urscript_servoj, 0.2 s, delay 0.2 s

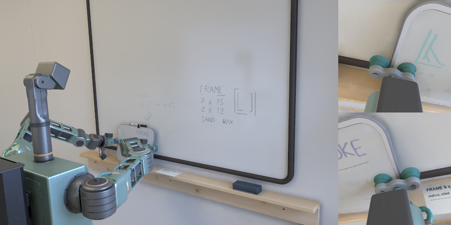R joints 91 -17 88 42 24 55 -68, 780 164 1082, 98 4 -21, 4 -100 -1, 0. L joints 122 45 27 82 -8 22 -54, 787 428 1079, 98 -1 -22, -1 -100 -1, 0. Torso joints 656. Camera -584 -1061 1592, 77 62 -17, 62 -78 -4
servoj([1.5851, -0.3037, 1.5380, 0.7405, 0.4194, 0.9534, -1.1788]) # right
rq_move(255) # right
servoj([2.1337, 0.7782, 0.4775, 1.4271, -0.1319, 0.3789, -0.9410]) # left
rq_move(255) # left
set_torso([0.656])

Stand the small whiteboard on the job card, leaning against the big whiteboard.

servoj([1.5825, -0.3364, 1.5152, 0.6530, 0.3872, 0.8923, -1.2003]) # right
servoj([2.1007, 0.7560, 0.4865, 1.3758, -0.1465, 0.3546, -0.9278]) # left
